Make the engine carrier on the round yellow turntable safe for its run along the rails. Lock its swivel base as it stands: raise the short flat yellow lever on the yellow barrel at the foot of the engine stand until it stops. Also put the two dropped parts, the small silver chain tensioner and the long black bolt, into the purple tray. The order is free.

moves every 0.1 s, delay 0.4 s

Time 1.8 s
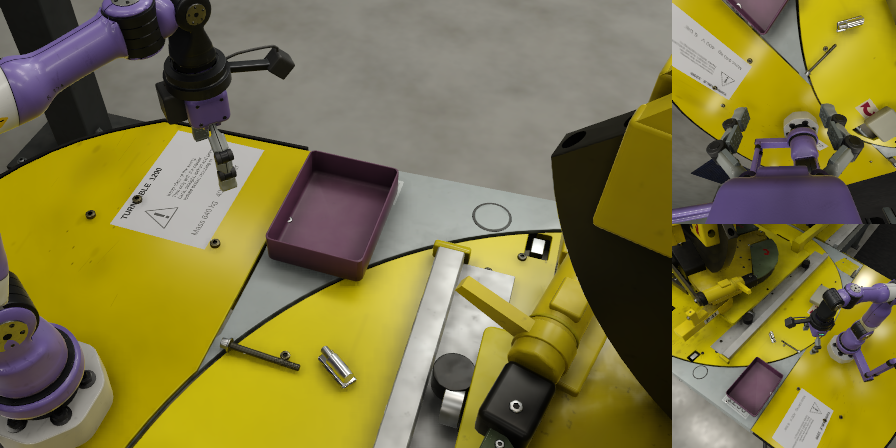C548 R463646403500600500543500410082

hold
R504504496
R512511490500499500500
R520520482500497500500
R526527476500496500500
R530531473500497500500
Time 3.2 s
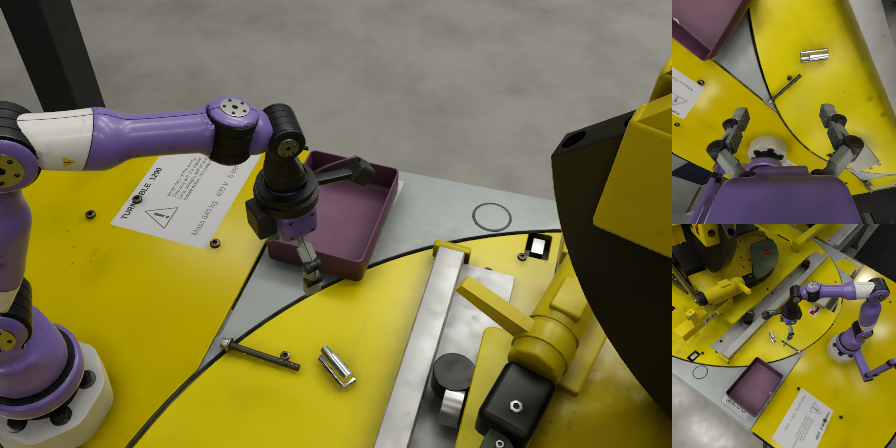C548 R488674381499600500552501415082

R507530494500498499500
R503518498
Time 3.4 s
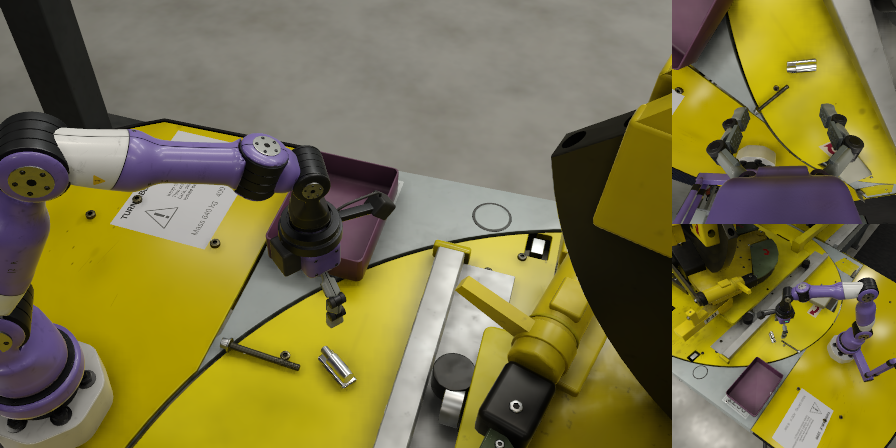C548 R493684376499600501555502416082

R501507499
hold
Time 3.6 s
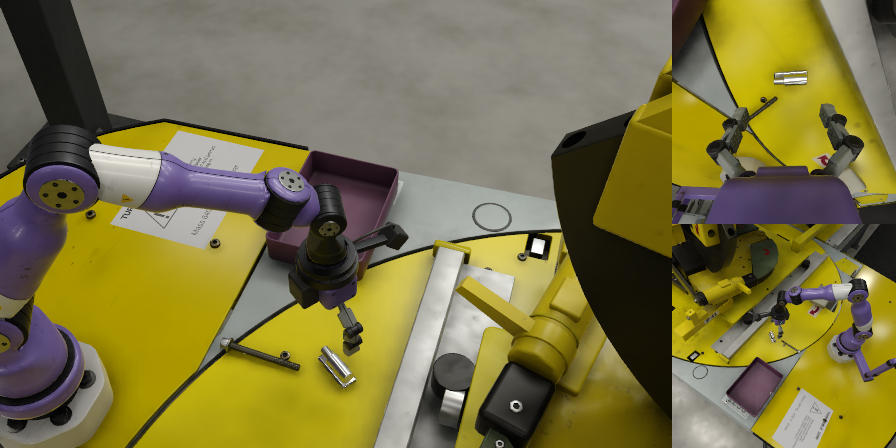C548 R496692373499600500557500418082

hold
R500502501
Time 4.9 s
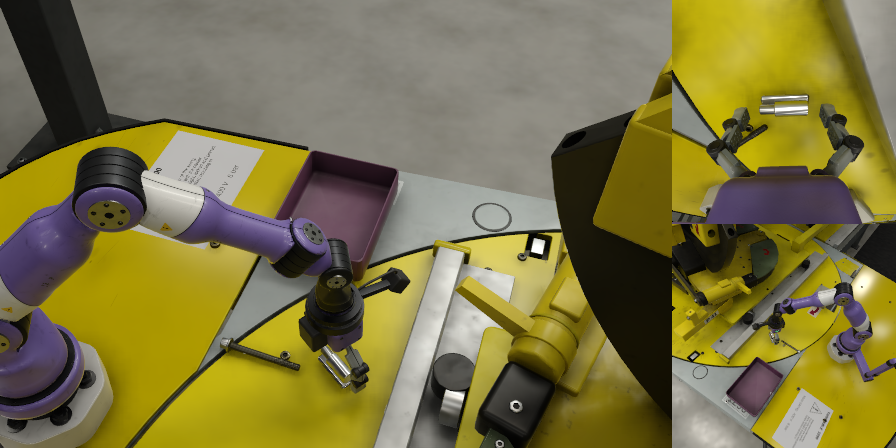C548 R497709372500600500558500418082

R500500500500500500460
R500500500500500500490
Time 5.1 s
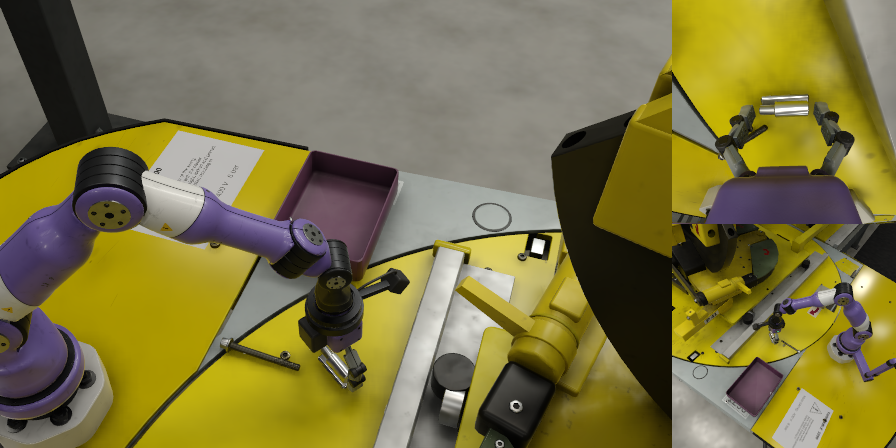C548 R497708372500600500558500418066

R500500500500500500490
R500500500500500500490
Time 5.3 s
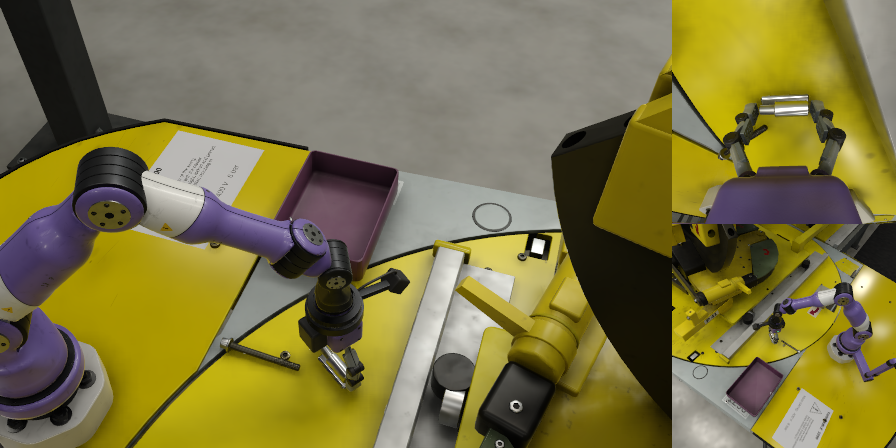C548 R497708372500600500558500418056

hold
hold
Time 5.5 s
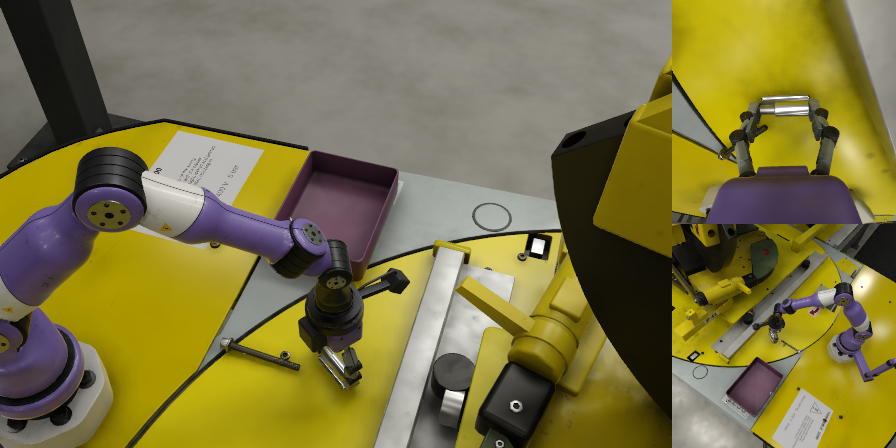C548 R497708372500600500558500418055

hold
hold
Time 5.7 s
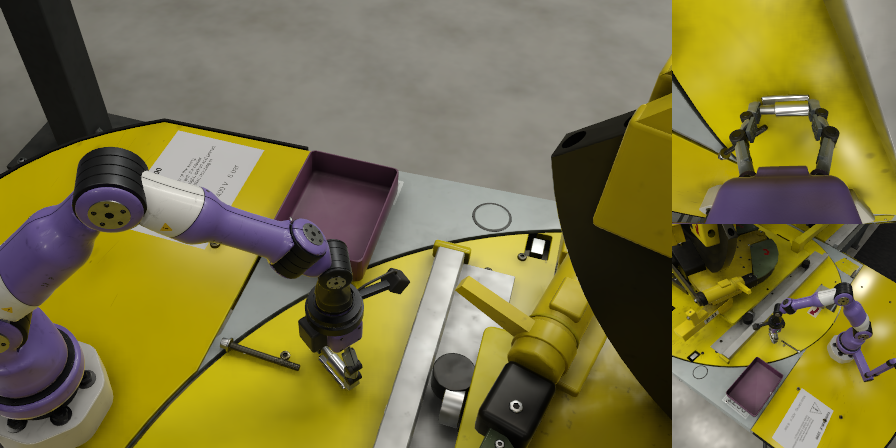C548 R497708372500600500558500418055

hold
hold
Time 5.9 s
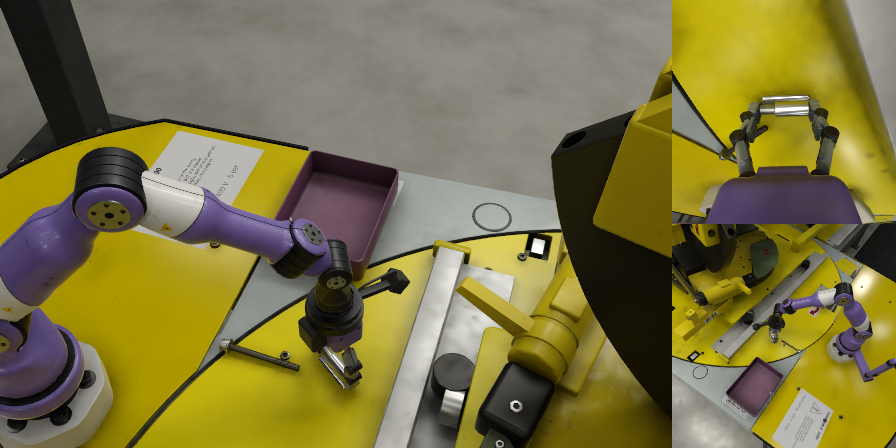C548 R497708372500600500558500418055

hold
R500490500
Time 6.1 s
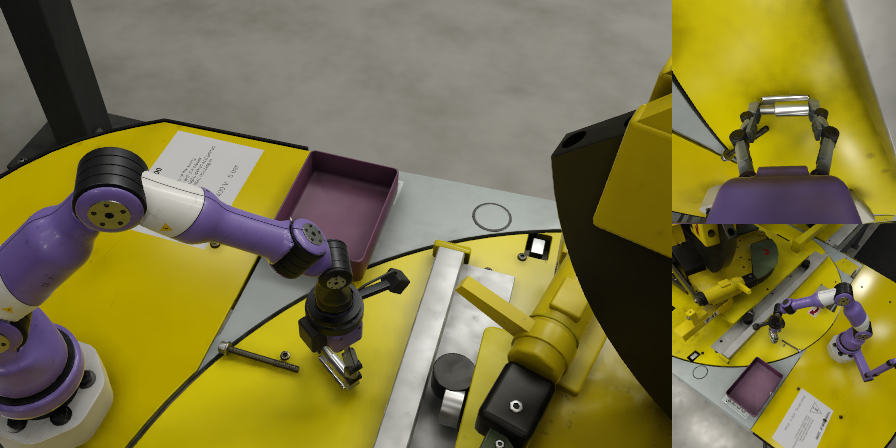C548 R497708372500600500558500418055

R500478501
R499468508500496500500
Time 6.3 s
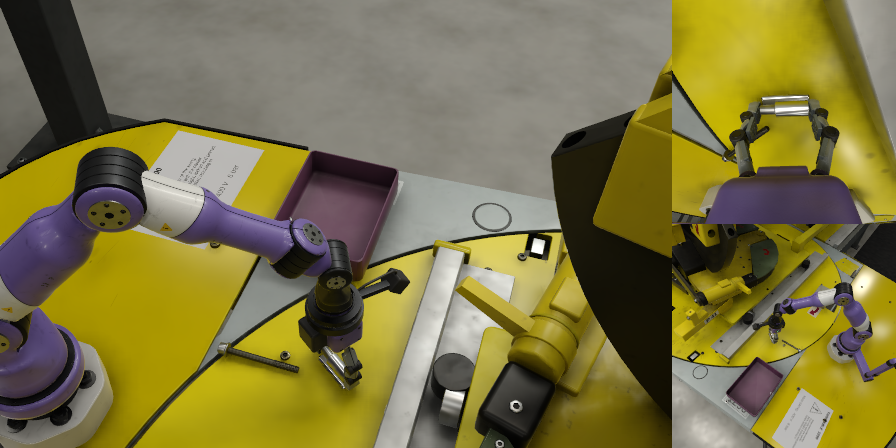C548 R497708372500600500558500418055

R498463516499492500500
R497468529499487500500
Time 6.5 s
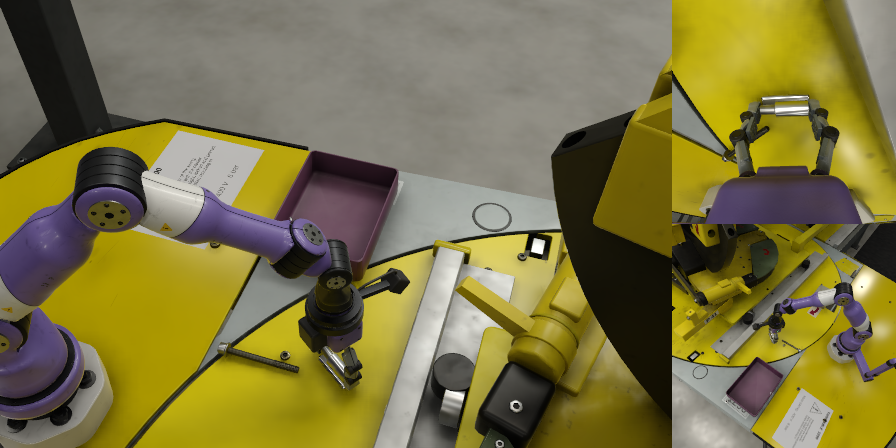C548 R497707372500600500558500418055

R495478541500484501500
R494488547501483501500
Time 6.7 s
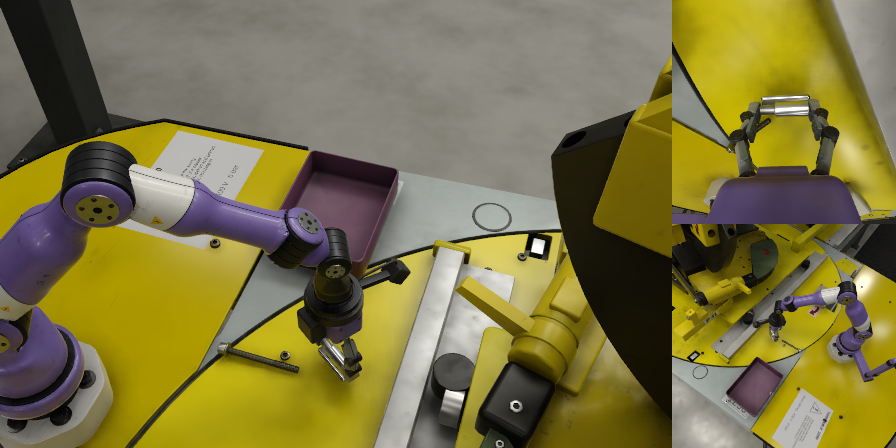C548 R497700374500600500559500420055

R494495549501483500500
R493499551501483500500
